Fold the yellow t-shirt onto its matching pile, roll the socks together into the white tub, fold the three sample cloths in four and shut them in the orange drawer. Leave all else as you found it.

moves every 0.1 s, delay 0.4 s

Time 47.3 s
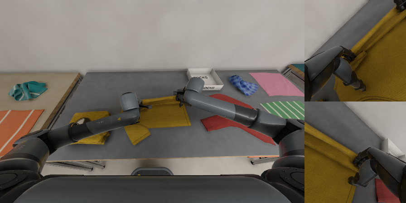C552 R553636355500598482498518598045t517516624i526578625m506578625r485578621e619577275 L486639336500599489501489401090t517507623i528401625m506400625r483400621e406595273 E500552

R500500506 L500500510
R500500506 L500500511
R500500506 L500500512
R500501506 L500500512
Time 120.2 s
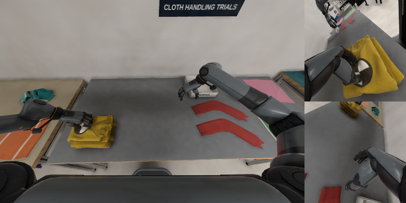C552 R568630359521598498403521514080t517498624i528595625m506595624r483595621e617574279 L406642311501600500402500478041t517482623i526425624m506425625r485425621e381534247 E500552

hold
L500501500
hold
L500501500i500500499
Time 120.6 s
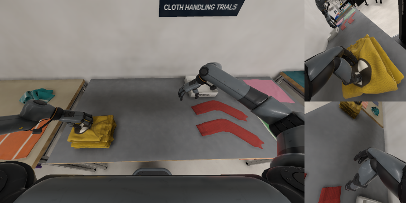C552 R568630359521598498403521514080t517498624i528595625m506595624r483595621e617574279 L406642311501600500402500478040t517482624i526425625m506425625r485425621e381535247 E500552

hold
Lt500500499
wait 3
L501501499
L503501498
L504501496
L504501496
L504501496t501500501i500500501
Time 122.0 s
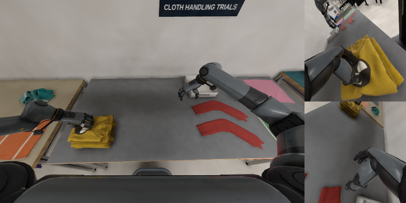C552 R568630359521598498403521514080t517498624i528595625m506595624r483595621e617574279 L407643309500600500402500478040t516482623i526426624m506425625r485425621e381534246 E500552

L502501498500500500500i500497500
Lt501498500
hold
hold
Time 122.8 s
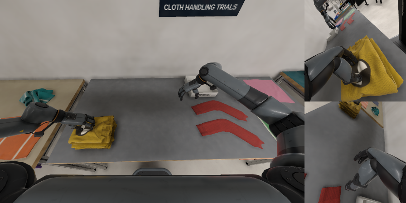C552 R568630359521598498403521514080t517498624i528595625m506595624r483595621e617574279 L409643308500600500402500478040t517482624i526426625m506425625r485425621e381534245 E500552

L500473501i500501500
L500473503500499500500
L503474505500498500500
L505475508500496500500
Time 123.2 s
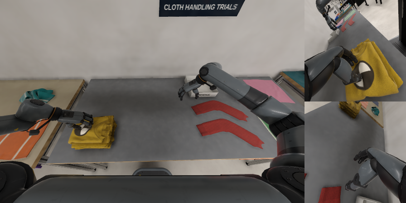C552 R568630359521598497403521514080t517498624i528595625m506595624r483595621e617574279 L410636307500600500402500478039t517480623i526424625m506425625r485425621e381532241 E500552

L507477510500494500500
L509479511500493499500
L508482511500493499500
L507486510500494500500
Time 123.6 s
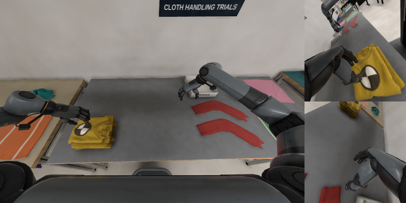C552 R568630359521598498403521514080t517498624i528595625m506595624r483595621e617574279 L410625309500600500403500476040t517481623i526425625m506425625r485425621e382528236 E500552

L505492506500497500500
hold
hold
hold
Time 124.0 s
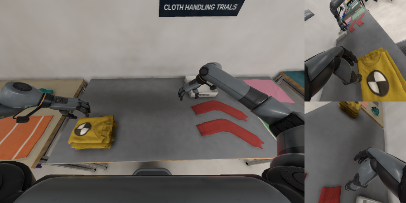C552 R568630359521598498403521514080t517498624i528595625m506595624r483595621e617574279 L413616314500600500406500466040t517481623i526425625m506425625r485425621e383527234 E500552

L500500501
L503498505502500499500
L509495514505500498500
L516492524508500496500
L523489534511499495500
L529485542513498494500
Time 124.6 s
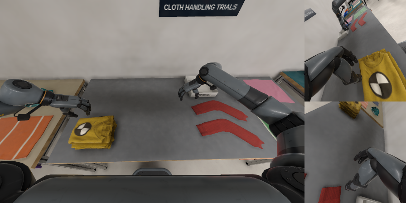C552 R568630359521598498403521514080t517498624i528595625m506595624r483595621e617574279 L414615315500600500406500465040t517481623i526425625m506425625r485425621e383527234 E500552

L534480548515497492500
L538477553516495491500
L541475555516493490500
L543475555515491489500
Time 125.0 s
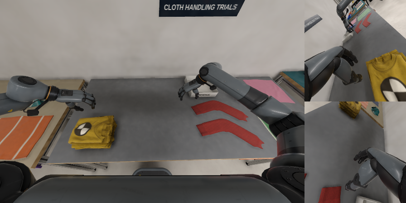C552 R568630359521598498403521514080t517498624i528595625m506595624r483595621e617574279 L421612326505599511407509464040t517481623i526425625m506425625r485425621e382528238 E500552

L543477553513488489500
L542481548509486490500
L541487541504486491500
L540495533498486492500
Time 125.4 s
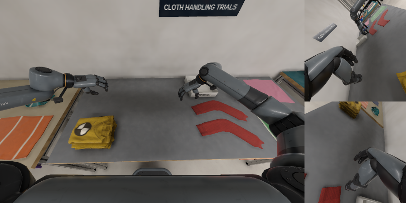C552 R568630359521598498403521514080t517498624i528595625m506595624r483595621e617574279 L437603349516593533412529462040t517481623i526425625m506425625r485425621e382532250 E500552

L540504524492487493500e511529531
Re500502499 L543513512487490495500e513535528
L543523497482494499500e515537526
L537526489481499504500e516535522
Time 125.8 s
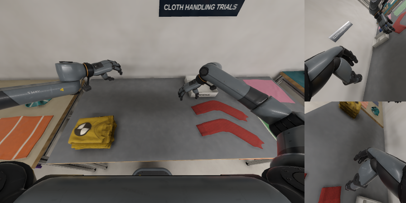C552 R568630359521598498403521514080t517498624i528595625m506595624r483595621e617574279 L456595370522585547425546452040t517481623i526425625m506425625r485425621e384540264 E500552

L526528485483506509500e517532519
L514526485487512513500e516527515
L505521487490516513500e514520512
L499518488493517512500e512517509
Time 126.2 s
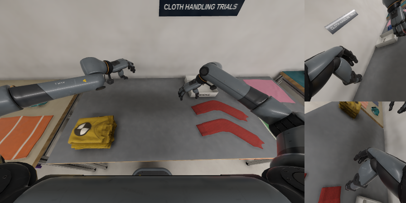C552 R568630359521598498403521514080t517498624i528595625m506595624r483595621e617575279 L473600376521591534437540433040t517481623i526425625m506425625r485425621e390553277 E500552

L498514489495518509500e510513507
L499511488495519507500e509511506
L500508488496518505500e509510506
L501507489496516503500e508510504
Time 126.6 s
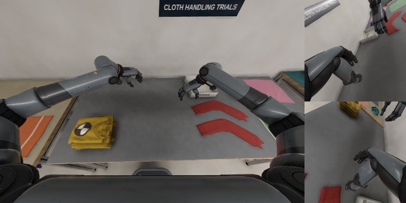C552 R568630359521598498403521514080t517498624i528595625m506595624r483595621e617575279 L480612369509599512423515438040t517481623i526425625m506425625r485425621e397565283 E500552

L501505490497514501500e507508504
L501503491498512500500e504505502
L501502493498509500500e504504502
L501500496499505500500e503503502
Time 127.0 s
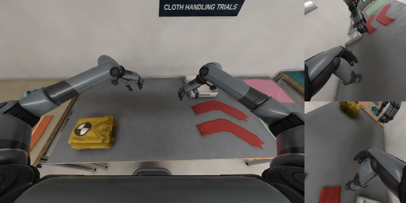C552 R568630359521598498403521514080t517498624i528595625m506595624r483595621e617575279 L480617364500600504408502461040t517481623i526425625m506425625r485425621e401570286 E500552

hold
hold
hold
hold
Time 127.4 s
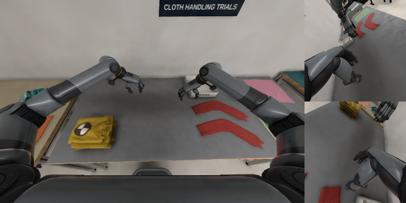C552 R568630359521598498403521514080t517498624i528595625m506595624r483595621e617575279 L480618360500600500402500478040t517481623i526425625m506425625r485425621e403573287 E500552

R498496495500504502500t500504500i500498500m500495501r500496500
R495493490501508504500t500510500i499492500m500490501r501490500
R494490486501511505500t500512500i499490500m500488500r501488500
R493488485501512506500t500512500i499490500m500488500r501488500
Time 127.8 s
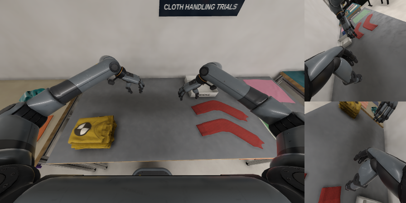C552 R568630359521598498403521514080t517498624i528595625m506595624r483595621e617575279 L480618360500600500402500479040t517481623i526425625m506425625r485425621e403573287 E500552

R492487484502514506500t500511500i499490500m500488500r501488500
R492488483502515506500t500510500i499489500m500495500r500495500
R492488482503514506500t500502500i500495500m500495500r500495500
R492488483503513506500t500502500i500495500m500497500
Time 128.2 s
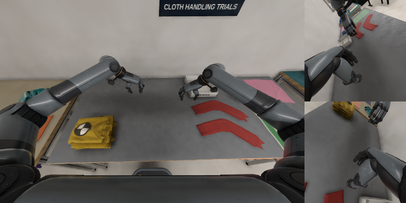C552 R565626354515599496405515527060t517509624i527586625m506584625r484584621e621574274 L480618360500600500402500479040t517481623i526425625m506425625r485425621e403573287 E500552

R493490485502511505500t500499500m500499500
R494492489502509504500t500508499i499493499m500498499
R496495494501505503500t500502500i500499500m500499500
R499499498500502501500t500505499i500498499m500498499
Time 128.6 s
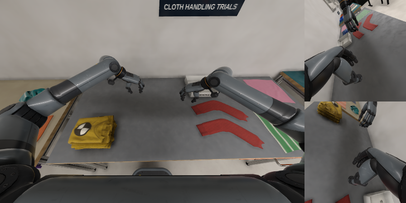C552 R561621347505600498412505547042t517517624i526576625m506575625r485575621e627572264 L480618360500600500402500479040t517481623i526425625m506425625r485425621e403573287 E500552

Rt500499500i500502500m500500501
hold
Rm500501500
hold
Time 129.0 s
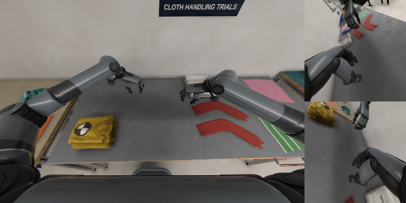C552 R559618343500600500417500556034t517521623i526571625m506573624r485574621e630569257 L480618360500600500402500479040t517481623i526425625m506425625r485425621e403573287 E500552

B500500499
B500500494
B500500487
L500500500 B500500479
L501500500500501500500 B500500472
B500500466
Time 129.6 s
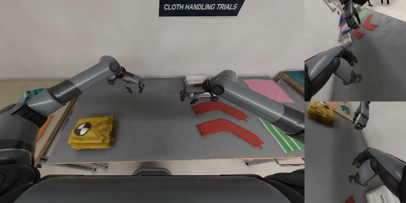C552 R559618343500600500417500556036t517521623i526573625m506573624r485574621e630569257 L480618360500600500402500479040t517481623i526425625m506425625r485425621e403573287 E500552

R501499499 B500500461
L501500500 B500500455
B500500450
R501500500 B500500444
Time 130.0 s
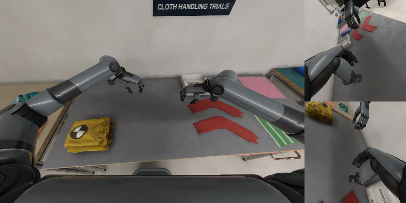C552 R559618343500600500417500556036t517521623i526573625m506573624r485574621e630569257 L480618360500600500402500480040t517481623i526425625m506425625r485425621e403573287 E500552

B500500440
B500500435
L501499499 B500500431
B500500426
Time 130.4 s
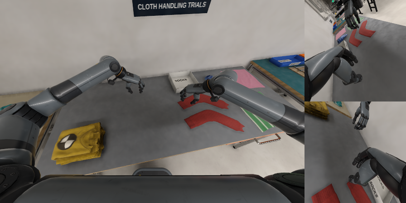C552 R559618343500600500417500556036t517521623i526573625m506573624r485574621e630569257 L481618360500600500402500480040t517481623i526425625m506425625r485425621e403573287 E500552

B500500423
R501500499 L501500500 B500500420
B500500418
B500500416
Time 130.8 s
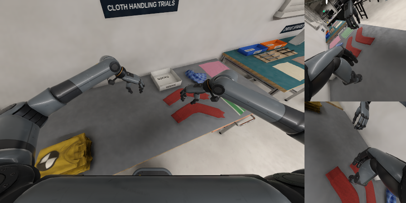C552 R560618343500600500417500556036t517521623i526573625m506573624r485574621e630569257 L481618360500600500402500480040t517481623i526425625m506425625r485425621e403573287 E500552

B500500414
B500500413
B500500413
B500500414
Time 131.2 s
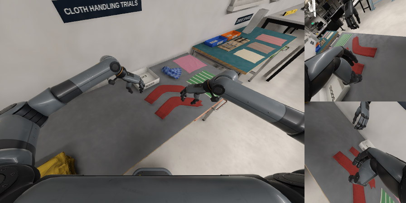C552 R560618343500600500417500556036t517521623i526573625m506573624r485574621e630569256 L481618360500600500402500480040t517481623i526425625m506425625r485425621e403573287 E500552

B500500415
B500500416
B500500418
B500500421
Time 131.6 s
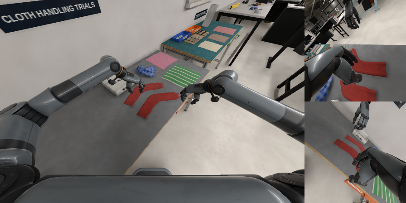C552 R560618343500600500417500556036t517521623i526573625m506573624r485574621e630569256 L481618360500600500402500480040t517481623i526425625m506425625r485425621e403573287 E500552

B500500424
B500500428
B500500432
B500500436
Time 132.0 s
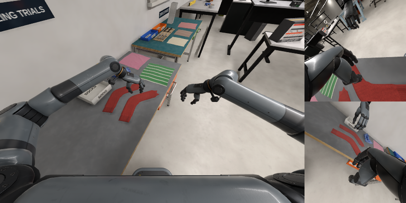C552 R560618343500600500417500556036t517521623i526573625m506573624r485574621e630569256 L481618360500600500402500480040t517481623i526425625m506425625r485425621e403573287 E500552

R499500500 L499500500 B500500441
B500500446
B500500451
L499500499 B500500457
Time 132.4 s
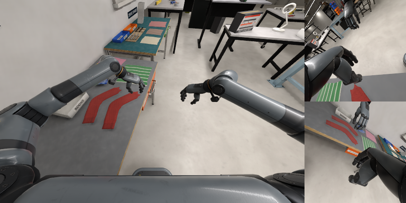C552 R560618343500600500417500556036t517521623i526573625m506573624r485574621e630569256 L481618360500600500402500480040t517481623i526425625m506425625r485425621e403573287 E500552

B500500463
R499499500 L499499500 B500500470
B500500476
R499500500 L499500500 B500500483
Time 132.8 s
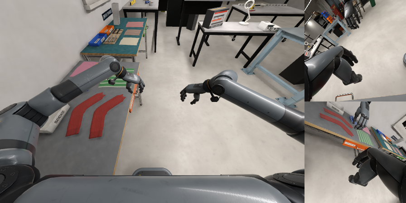C552 R560618343500600500417500556036t517521623i526573625m506573624r485574621e630569257 L481618360500600500402500480040t517481623i526425625m506425625r485425621e403573287 E500552

R499500500 L498500499 B500500490
R499500500 B501500496
L499500500 B504500499
B512500500
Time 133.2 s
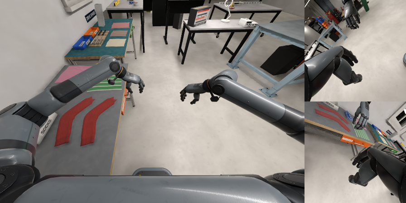C552 R559618343500600500417500556036t517521623i526573625m506573624r485574621e630569257 L481618360500600500402500480040t517481623i526425625m506425625r485425621e403573287 E500552

B521500501
B529500501
B537500500
B544500500
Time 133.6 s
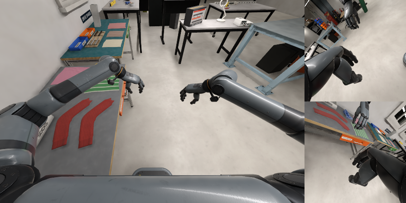C552 R559618343500600500417500556036t517521623i526573625m506573624r485574621e630569257 L480618360500600500402500480040t517481623i526425625m506425625r485425621e403573287 E500552

B551500500
B557500500
B561500500
B564500500
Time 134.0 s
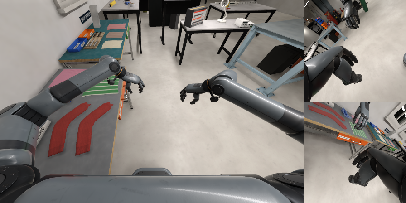C552 R559618343500600500417500556036t517521623i526573625m506573624r485574621e630569257 L480618360500600500402500480040t517481623i526425625m506425625r485425621e403573287 E500552

B567500500
B569500500
B569500500
B568500500
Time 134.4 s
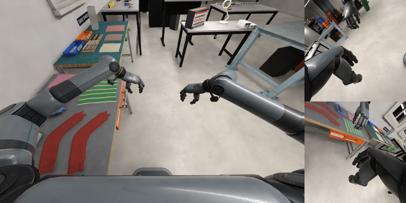C552 R559618343500600500417500556036t517521623i526573625m506573624r485574621e630569257 L480618360500600500402500480040t517481623i526425625m506425625r485425621e403573287 E500552

B566500500
B563500500
B559500500
B554500500
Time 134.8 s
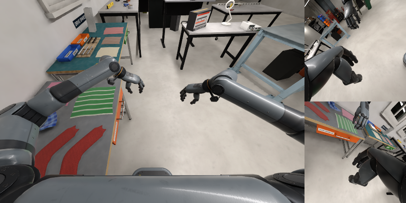C552 R559618343500600500417500556036t517521623i526573625m506573624r485574621e630569257 L480618360500600500402500480040t517481623i526425625m506425625r485425621e403573287 E500552

B548500500
B541500500
B533500500
B525500500
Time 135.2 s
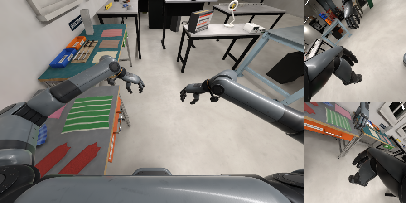C552 R559618343500600500417500556036t517521623i526573625m506573624r485574621e630569256 L480618360500600500402500480040t517481623i526425625m506425625r485425621e403573287 E500552

B517500500
B508500500
B502500502
B499500507
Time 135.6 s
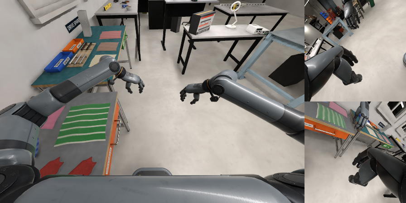C553 R559618343500600500417500556036t517521623i526573625m506573624r485574621e630569256 L480619360500600500402500480040t517481623i526425625m506425625r485425621e403573286 E500552

B499500514
B500500522
R498500502 B500500528
L498501501 B500500534
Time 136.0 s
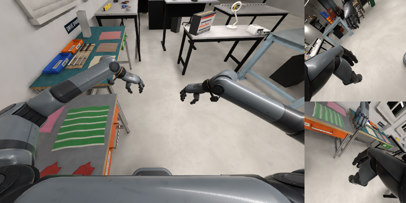C552 R559618343500600500417500556036t517521623i526573625m506573624r485574621e630569256 L480618360500600500402500480040t517481623i526425625m506425625r485425621e403573287 E500552

B500500540
L499499499500499500500 B500500546
B500500551
R499500500 B500500556
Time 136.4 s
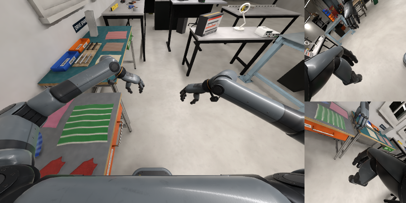C552 R559618343500600500417500556036t517521623i526573625m506573624r485574621e630569257 L480618360500600500402500480040t517481623i526425625m506425625r485425621e403573287 E500552

B500500561
L499500499 B500500566
B500500570
B500500574
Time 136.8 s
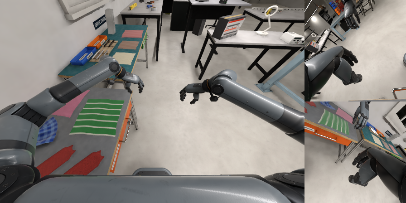C552 R559618343500600500417500556036t517521623i526573625m506573624r485574621e630569257 L480618360500600500402500479040t517481623i526425625m506425625r485425621e403573287 E500552

B500500577
R499500500 B500500580
B500500582
B500500585
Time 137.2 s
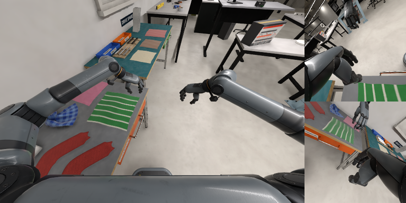C552 R559618343500600500417500556036t517521623i526573625m506573624r485574621e630569257 L480618360500600500402500479040t517481623i526425625m506425625r485425621e402573287 E500552

B500500586
B500500587
B500500586
B500500586
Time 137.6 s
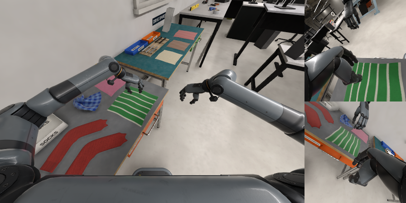C552 R559618343500600500417500556036t517521623i526573625m506573624r485574621e630569257 L480618360500600500402500479040t517481623i526425625m506425625r485425621e402573286 E500552

B500500585
B500500584
B500500583
B500500580
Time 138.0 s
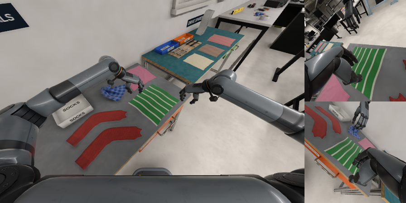C552 R559618343500600500417500556036t517521623i526573625m506573624r485574621e630569257 L480618360500600500402500479040t517481623i526425625m506425625r485425621e403573287 E500552

B500500577
B500500573
B500500570
B500500566
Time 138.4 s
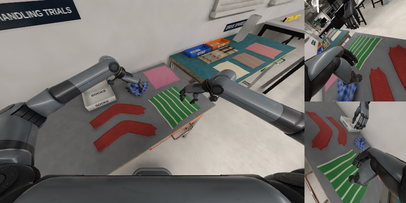C552 R559618343500600500417500556036t517521623i526573625m506573624r485574621e630569257 L480618360500600500402500479040t517481623i526425625m506425625r485425621e403573287 E500552

B500500561
R501500499 B500500555
B500500550
L501499500 B500500544
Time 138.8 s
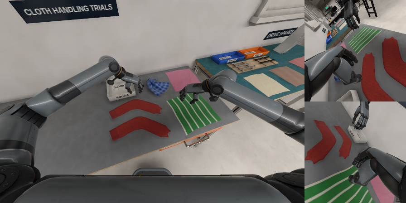C552 R559618343500600500417500556036t517521623i526573625m506573624r485574621e630569257 L480618360500600500402500479040t517481623i526425625m506425625r485425621e403573287 E500552

B500500539
L501500500 B500500532
R501500500 B500500526
L501500500 B500500520
